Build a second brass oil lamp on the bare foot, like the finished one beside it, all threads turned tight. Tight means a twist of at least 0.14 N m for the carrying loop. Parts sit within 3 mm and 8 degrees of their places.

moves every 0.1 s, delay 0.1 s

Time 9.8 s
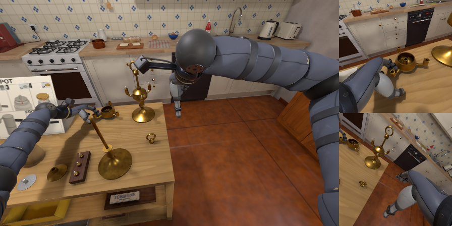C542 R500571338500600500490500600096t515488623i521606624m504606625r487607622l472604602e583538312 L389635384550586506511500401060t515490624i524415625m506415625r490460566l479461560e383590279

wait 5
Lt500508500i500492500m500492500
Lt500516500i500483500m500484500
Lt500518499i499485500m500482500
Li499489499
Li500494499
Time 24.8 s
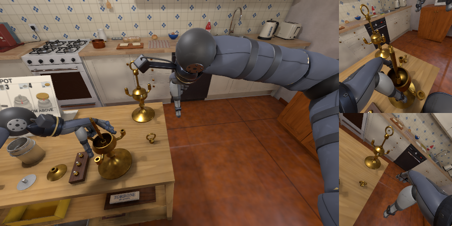C542 R500571338500600500490500600096t515488623i521606624m504606625r487607622l472604602e583538312 L433602321543589482461500408094t515509624i523400626m506398625r490461565l479461559e358573242

L482481507500497500500
L475493510500495501500
L469509515500492501500
L465523519500491501500
L466532524500490501500
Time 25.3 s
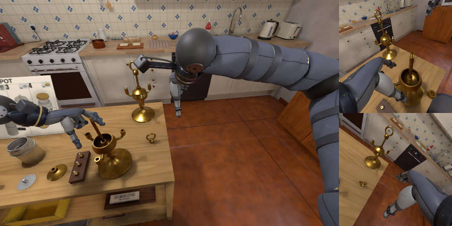C542 R500571338500600500490500600096t515488623i521606624m504606625r487607622l472604602e583538312 L420598327543589486470500405094t515509624i523400626m506398625r490460566l478461559e357571240

L471535529500488501500
L482533534501487501500
L496529537501487502500
L505523533500489502500
L508515524501491501500
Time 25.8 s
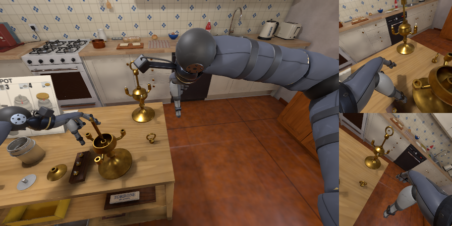C542 R500571338500600500490500600096t515488623i521606624m504606625r487607622l472604602e583538312 L411615344544590495490499400094t515509624i523400626m506398625r490460566l478461559e361580248

L506508514
L503502506501498501500
L501499501500499500500
hold
L501500500
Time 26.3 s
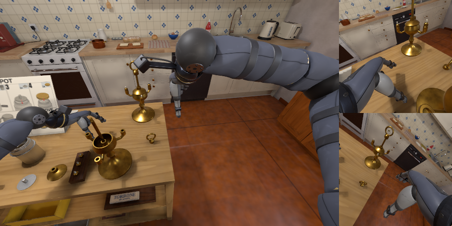C542 R500571338500600500490500600096t515488623i521606624m504606625r487607622l472604602e583538312 L412618350544590499497500400094t515509624i523400626m506398625r490460566l478461559e363582251

L501500500 B497500505
B489500518
L499500498 B478499537
R498498496 L498498496 B468498553
L497498495 B462498561
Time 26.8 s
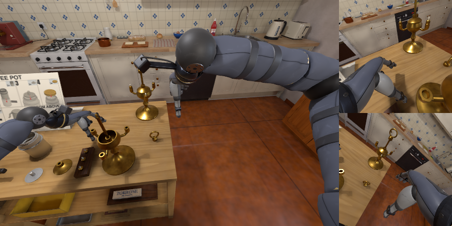C542 R500571338500600499490501600096t515488623i521606624m504606625r487607622l472604602e580538311 L412618349543590498497499400094t515509624i523400626m506398625r490460566l478461559e362582244

R498498496 L498498496 B462498560
B466498554
B475499541
L503501503 B486500521
R502502504
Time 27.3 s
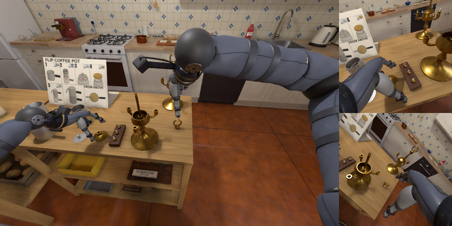C542 R500570338500600500490500600096t515488623i521606624m504606625r487607622l472604602e583538313 L412617350544590499497500400094t515509624i523400626m506398625r490460566l478461559e363582251

R503502504 L503502505
hold
hold
hold
L499499498
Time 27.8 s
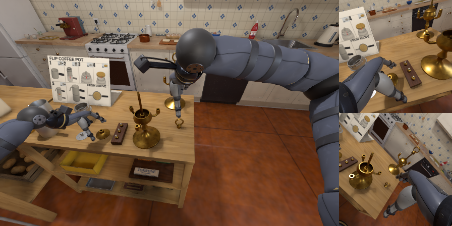C542 R500571338500600500490500600096t515488623i521606624m504606625r487607622l472604602e583538312 L412618350544590499497500400094t515509624i523400626m506398625r490460566l478461559e363582251

hold
hold
hold
hold
L495504507500502500500t500494500i500501499m500505500
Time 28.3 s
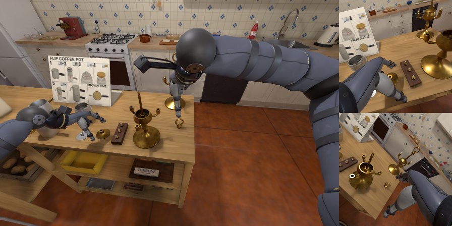C542 R500571338500600500490500600096t515488623i521606624m504606625r487607622l472604602e583538312 L412618350544590499497500400094t515509624i523400626m506398625r490460566l478461559e363582251

L491509516500503501500t500488500i500508499m500512500
L487514524500505501500t500488500m500512500
L485517527500507501500t500489500i501505498m500512500
L488517522501506501500t500488500i501508499m500512500
L493514513501503501500t500487500i500512500m500512500
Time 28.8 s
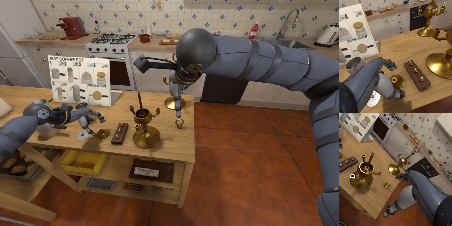C542 R500571338500600500490500600096t515488623i521606624m504606625r487607622l472604602e583538312 L407623358543590495490500401070t515495624i523409625m506412625r490460566l478461559e367586259

L496508506t500489500i500512500m500512500
L499502502500500500500t500492500i500512500m500505500
L500500500t500498500i500505500m500504500
Lt500498500i500505500
Lt500496499m500504499
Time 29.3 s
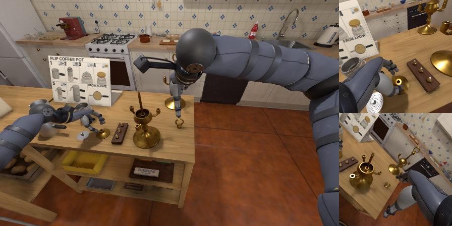C542 R500571338500600500490500600096t515488623i521606624m504606625r487607622l472604602e583538312 L405627362542591494487500401039t515480625i524426625m506426625r490460566l478461559e370588262

Lt500498500i500502500m500501500
hold
hold
L501506500
L501512500
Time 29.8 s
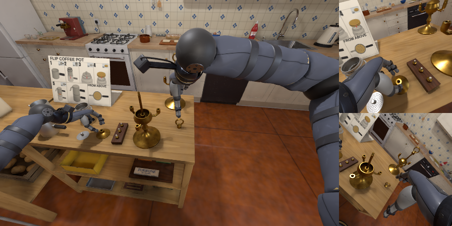C542 R500571338500600500490500600096t515488623i521606624m504606625r487607622l472604602e583538312 L405628362542591494487500401035t515478625i524428625m506428625r490460566l478461559e370589262

L501515500
L500514500
L500512500t500495499i500502499m500502499
L501508500t500498500i500502500m500502500
L501504500t500496500m500502500
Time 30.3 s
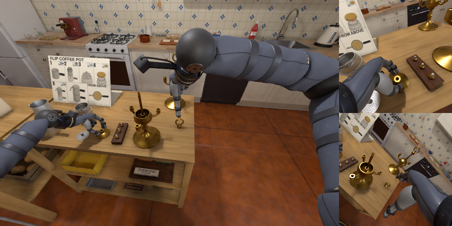C542 R500571338500600500490500600096t515488623i521606624m504606625r487607622l472604602e583538312 L405635362542591494487500401031t515476624i524429625m506429625r490460566l478461559e371591262

Lt500493499i500503500m500503499r500500498l501499498
Lt500501500i500501500m500501500r500500501l501500500
Lt500498500i500503500m500503500l500500501
L500500500t500498501i500504501m500503501
Li500504500m500504500
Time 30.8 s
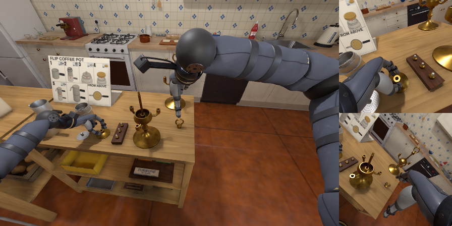C542 R500571338500600500490500600096t515488623i521606624m504606625r487607622l472604602e583538312 L406635362542591494487500401024t515472624i524433626m506433625r490460566l479461560e371591262

Lt500496500i500506500m500505500
Lt500494500i500506500m500505500
Li500505500m500505500
Lt500500499i500504500m501500500
Lt500494498i499503499m500502499r500500499l500500499
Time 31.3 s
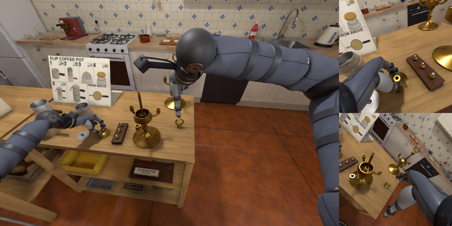C542 R500571338500600500490500600096t515488623i521606624m504606625r487607622l472604602e583538312 L405635362542591495487500401016t515469625i524439626m506438626r490460566l478461560e371591262

Lt501489497i499504498m500504498r500500497l501500497
Lt501487497i499504498
Li499505498m500505498r500500497l501499497
Lr500500497l501500497
Ll500500498
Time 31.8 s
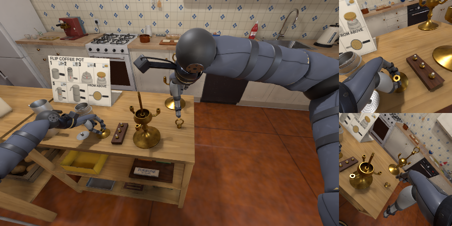C542 R500571338500600500490500600096t515488623i521606624m504606625r487607622l472604602e583538312 L406635362542591494487500401014t515468625i524440625m507438625r491460562l479461555e371591262

Lr499500497l500500498
hold
L500499500r500500497l500499498
L500492500
L500482500
L503471500m499505498r500499498l500499498
L507463499
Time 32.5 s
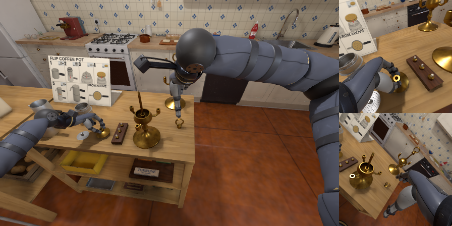C542 R501571338500600500490500600096t515488623i521606624m504606625r487607622l472604602e583538312 L406630362542591494487500401014t515468625i524440625m507438625r490460558l479459552e370589262

L513457498
L519452498r499498499e496483506
L523451498e498482510
L525453498
L528455497
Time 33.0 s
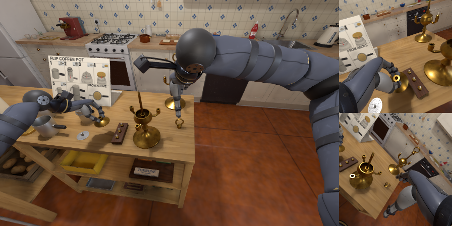C542 R500571338500600500490500600096t515488623i521606624m504606625r487607622l472604602e583538312 L414607361542591495487500401014t515468625i524440625m506438625r490458556l478459551e369581266

L530455497
L531456497
L532458497
L534459497
L535460497
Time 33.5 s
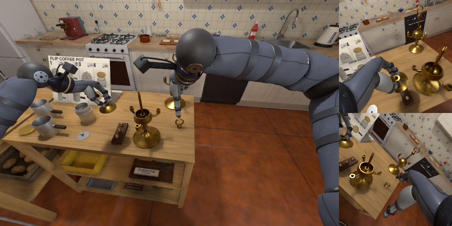C542 R500571338500600500490500600096t515488623i521606624m504606625r487607622l472604602e583538312 L431584360542591495487500401014t515468625i524440625m506438625r490458556l478459551e373575276

L537461497
L539463496
L541465496e518478524
L541469496e521480524
L540478496e522485522
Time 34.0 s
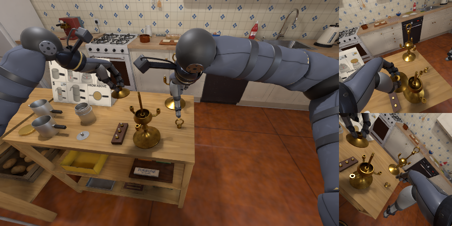C542 R500571338500600500490500600096t515488623i521606624m504606625r487607622l472604602e583538312 L449566358542591494487500401014t515468625i524440625m506438625r490458556l478459551e380567286

L538489496
L526502498
L513509499
L504509499
hold
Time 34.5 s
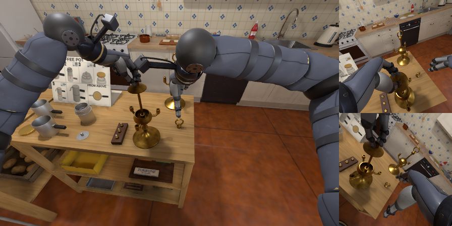C542 R500571338500600500490500600096t515488623i521606624m504606625r487607622l472604602e583538312 L465562356542591494487500401014t515468625i524440625m506438625r490458556l478459551e388564293

hold
hold
hold
hold
hold
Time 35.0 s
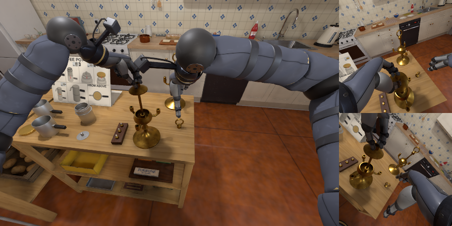C542 R500571338500600500490500600096t515488623i521606624m504606625r487607622l472604602e583538312 L465563356542591494487500401014t515468625i524440625m506438625r490458556l478459551e388564293

L500501500500500501500
L500503500500500502500
L501504500
L501505499499500501500
L501505499499500501500
L500505499500500501500
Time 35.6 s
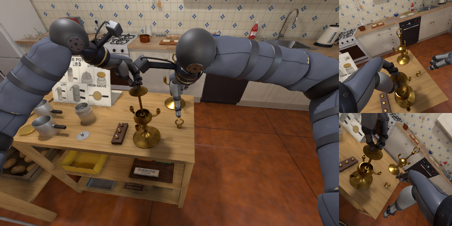C542 R500571338500600500490500600096t515488623i521606624m504606625r487607622l472604602e583538312 L465565356540591494487499401014t515468625i524440625m506438625r490458556l478459551e388565293

L500505500500500501500
L500505500
L500505500
L500506500
L500505499
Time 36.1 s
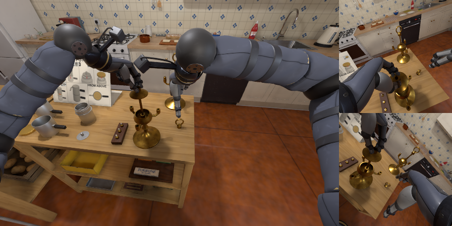C542 R500571338500600500490500600096t515488623i521606624m504606625r487607622l472604602e583538312 L465568356539592494487499401014t515468625i524440625m506438625r490458556l478459551e388566293

L501505498
L501504497
L501504497
L500504499
L500504500
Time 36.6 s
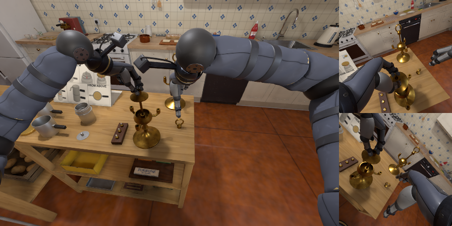C542 R500571338500600500490500600096t515488623i521606624m504606625r487607622l472604602e583538312 L465570355539592494487499401014t515467625i524439625m506437625r490458556l478459551e388568292

L499502502
L499503503
L499503504
L499503503
L500502501
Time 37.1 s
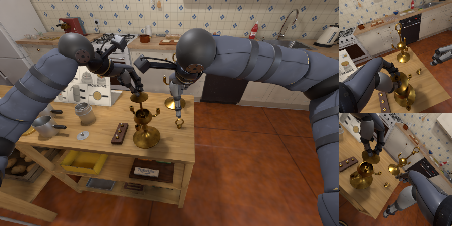C542 R500571338500600500490500600096t515488623i521606624m504606625r487607622l472604602e583538312 L465572357539592494487499401014t515468625i524440625m506438625r490458556l478459551e388568292

L500503499
L500504499
L500503499
hold
hold
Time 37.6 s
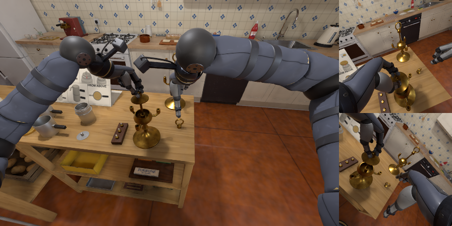C542 R500571338500600500490500600096t515488623i521606624m504606625r487607622l472604602e583538312 L465573356539592493487499401014t515468625i524440625m506438625r490458556l478459551e387569292

hold
hold
L500508500
L500517500
L500524500
L500526500
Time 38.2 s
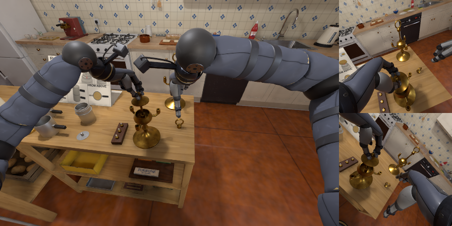C542 R500571338500600500490500600096t515488623i521606624m504606625r487607622l472604602e583538312 L465578356539592494487499401014t515468625i524440625m506438625r490458556l478459551e386573290

L500527500
L500526499
L500520499
L500514500
L500509500e498501498
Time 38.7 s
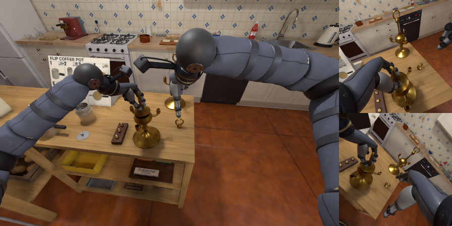C542 R500571338500600500490500600096t515488623i521606624m504606625r487607622l472604602e583538312 L465590356539592494487499401014t515468625i524440625m506438625r490458556l478459551e385579288

L500506500
L500502500
hold
hold
R511498502 L499501500t500494498i500502499m500502499
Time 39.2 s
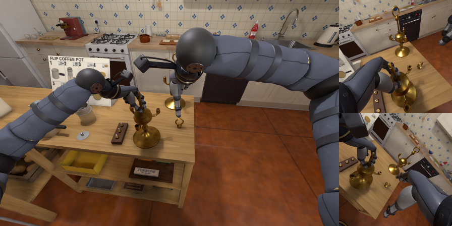C542 R500571338500600500490500600096t515488623i521606624m504606625r487607622l472604602e583538312 L465592356539592494487499401014t515468625i524440625m506438625r490458556l478459551e385579287

R523495503 Lt499500500i500500501m500500501
R536492505 L499500500t500502500i500499500m500499500
R544491506 L499499500t500503500i500498500m500497500
R548490507 L495496501t500503500i500496500m500496500
R545491506 L490492501t500499500i500500499m500500499
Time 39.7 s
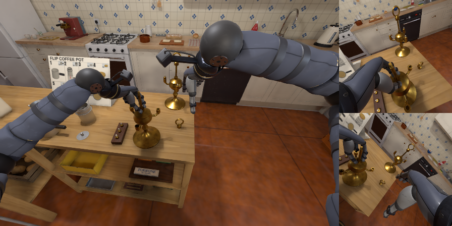C542 R517567340500600500490500600096t515488623i521606624m504606625r487607622l472604602e599540303 L465592356539592494487499401019t516471625i524437626m506436625r490458556l478459551e384578287

R536492505 L483487502t500503500i500497500m500498500r500501502l500501501
R525495503 L478486502500501501500t499503500r500501504l500501503
R513497502 L471492501501506503500i500497500r500503505l501503504
L468502499501512505500r500501506l501501505
L469511497502515507500
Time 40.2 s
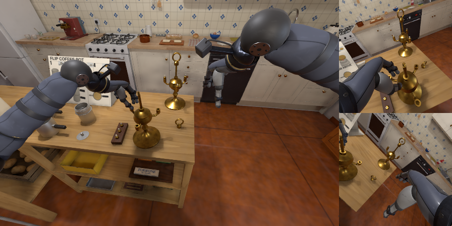C542 R531564342500600500490500600096t515488623i521606624m504606625r487607622l472604602e607542296 L453588357536593492481499402026t515474625i524433625m506433625r490460561l479461554e379575283

L474517495503516508500r500499503l500500502
L479520494503516508500r500500502l500500502
L482521495503516508500t500499499r500500502
L483522495504516507500l501500502
L484523494504516507500r500500501
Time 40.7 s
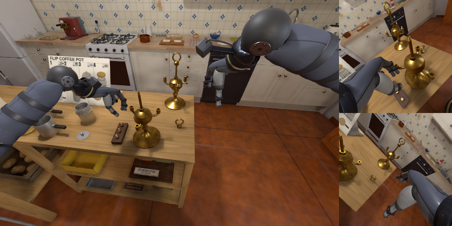C542 R531564342500600500490500600096t515488623i521606624m504606625r487607622l472604602e608542296 L441596355521597489456499410026t515474625i524433625m506433625r490460565l478461558e376577278

L486524494504516507500l500500501
L487525495505515507500
L488528495506516506500
L489530495506516506500
L490532495505514505500e496507490
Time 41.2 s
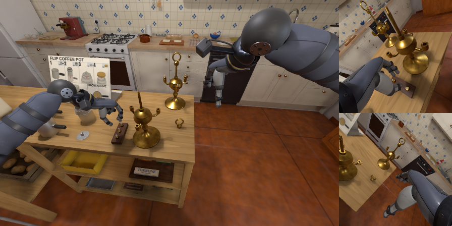C542 R531564342500600500490500600096t515488623i521606624m504606625r487607622l472604602e607542296 L432611352505600495430500429025t515473624i524433625m506433625r490460566l478461560e373582272

L492533496505512504500e497507491
L496528498503507502500
L498520499
L500510500
L500503500
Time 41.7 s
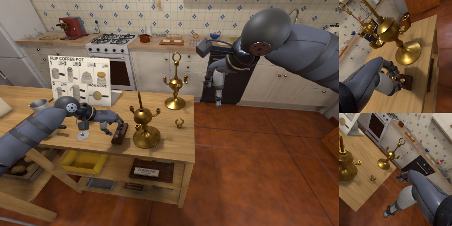C542 R531564342500600500490500600096t515488623i521606624m504606625r487607622l472604602e608542296 L429625351500600500421500439025t515473624i524433625m506433625r490460566l478461560e372585269

hold
L500500499
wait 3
L500506500
L500513500500501500500
L500515500
